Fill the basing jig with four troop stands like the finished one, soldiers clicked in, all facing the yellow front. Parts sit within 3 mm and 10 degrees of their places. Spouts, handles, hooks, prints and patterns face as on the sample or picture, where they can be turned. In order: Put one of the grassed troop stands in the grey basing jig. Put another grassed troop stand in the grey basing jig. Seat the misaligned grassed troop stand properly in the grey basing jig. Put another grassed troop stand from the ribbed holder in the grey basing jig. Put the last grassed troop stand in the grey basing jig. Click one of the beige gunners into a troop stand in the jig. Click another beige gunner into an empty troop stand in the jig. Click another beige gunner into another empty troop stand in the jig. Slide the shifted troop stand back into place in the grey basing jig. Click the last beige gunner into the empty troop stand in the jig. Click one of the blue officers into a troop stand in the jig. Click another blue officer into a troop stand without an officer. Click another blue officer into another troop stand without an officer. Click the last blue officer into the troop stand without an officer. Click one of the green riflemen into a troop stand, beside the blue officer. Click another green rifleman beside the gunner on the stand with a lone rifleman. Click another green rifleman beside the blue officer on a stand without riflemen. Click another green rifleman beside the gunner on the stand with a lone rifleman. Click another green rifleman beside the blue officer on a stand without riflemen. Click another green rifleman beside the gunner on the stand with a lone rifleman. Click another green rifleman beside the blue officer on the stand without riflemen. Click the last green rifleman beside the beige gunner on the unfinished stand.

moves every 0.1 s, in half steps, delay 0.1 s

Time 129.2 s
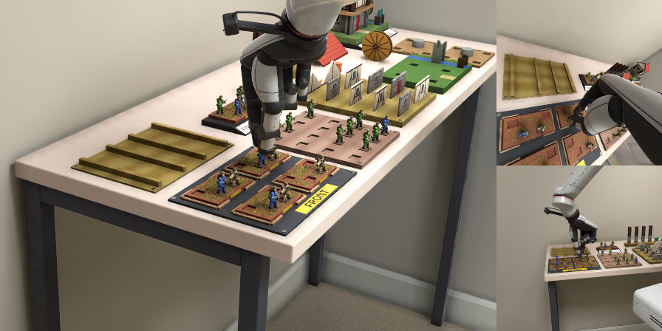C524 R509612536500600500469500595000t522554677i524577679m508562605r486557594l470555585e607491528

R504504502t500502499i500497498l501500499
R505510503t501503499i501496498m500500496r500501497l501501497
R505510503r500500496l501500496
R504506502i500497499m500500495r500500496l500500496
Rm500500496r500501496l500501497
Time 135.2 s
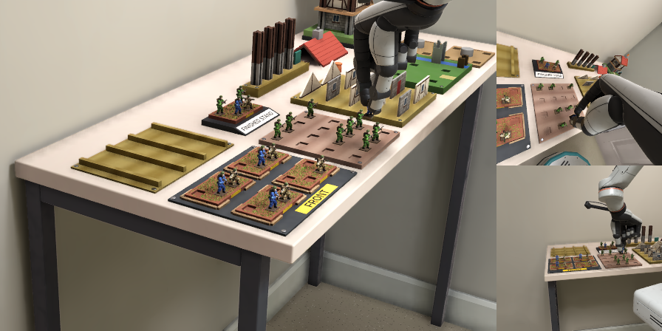C524 R548604557498600506471494596000t521553677i523581678m509563598r486559587l469557579e642477538

R438502405
R439500408497502501500
R441502409497504501500
R445502413
R454502428498502499500
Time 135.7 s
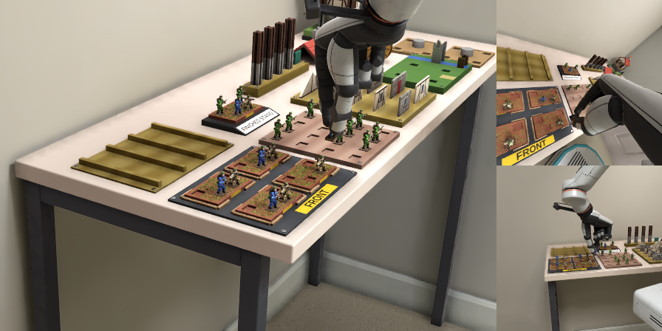C524 R530604530499600506475494597000t521553677i523581678m509563598r486559587l469557579e624482528

R467502452
R483506475
R496506494
R500504500
hold
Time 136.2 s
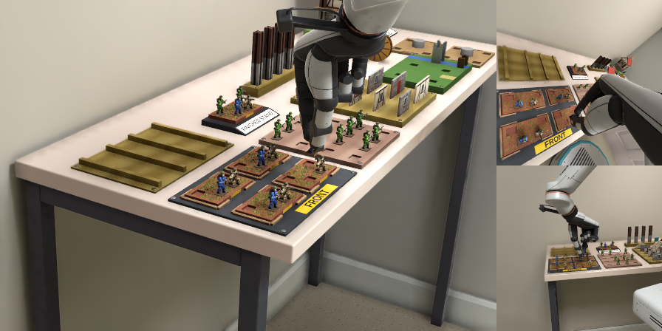C524 R526605525499600505475495597000t521553677i523581678m509563598r486559587l469557579e619485525

hold
hold
R504498502
hold
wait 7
R502510501500502500500
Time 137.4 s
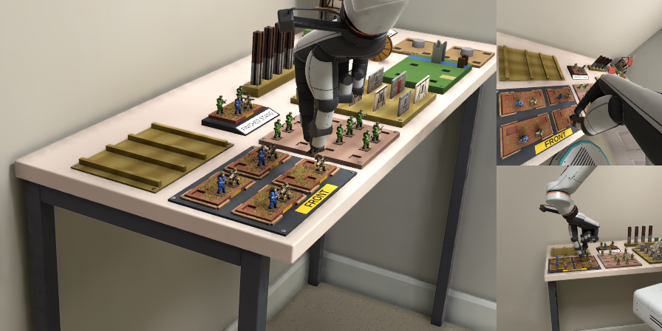C524 R527605525499600505475495597000t521553677i523581678m509563598r486559587l469557579e619485525

R502522501
R502530501
R502530501
R502524501
R502516501
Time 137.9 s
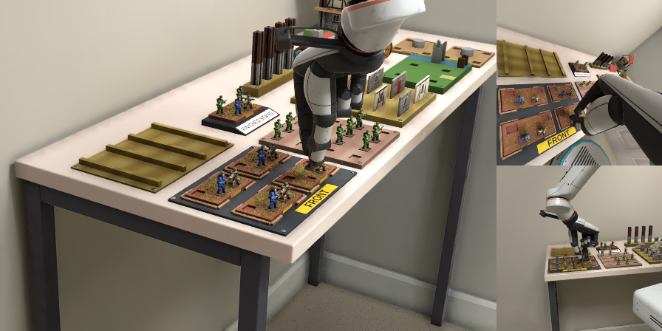C524 R526612525499600505476495597000t521553677i523581678m509563598r486559587l469557579e615488523

R504510502
R501508503
hold
hold
hold
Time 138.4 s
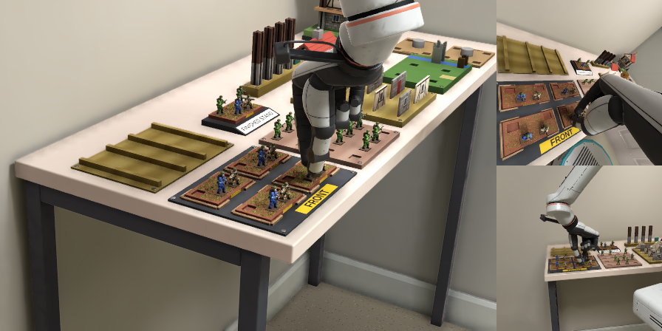C524 R526615525499600505476495597000t521553677i523581678m509563598r486559587l469557579e614488522

Rt501503499i500498499
Rt501500500i500499500
Rt500499500i500501500
Rt500498500i500502500
Rt500498500i500502500
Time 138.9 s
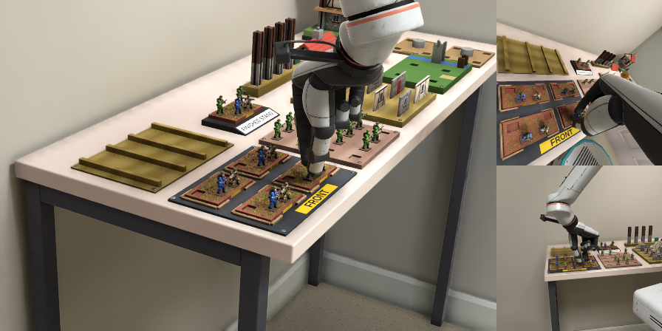C524 R526615525499600505476495597001t521550677i523582678m509563598r486559587l469557579e614488522

Rt500497500i500503500
Rt500497500m500500501r500500501l500500501
Ri499502500m500500503r500500503l500500502
Rm500499505r500498504l501498504
Rm500499505r500498504l501498504
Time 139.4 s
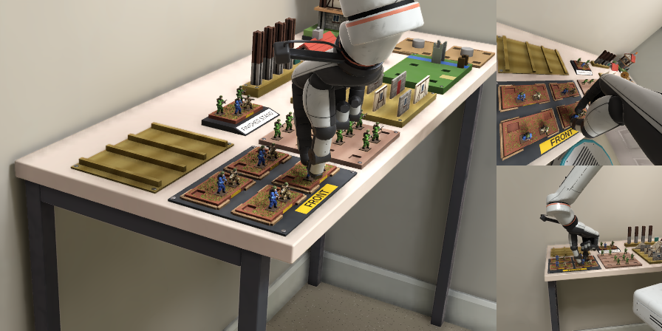C524 R526615525499600505476495597005t521547677i522585678m509562601r486558590l469556581e614488522

R503492503496496500500m500500503r500500503l501499503
R502480505492488498500m500500502r500500503
R503476508492486498500t500506500i500495500m500500502l500500501
R504488506
R503498503498498499500t500506500i501494500
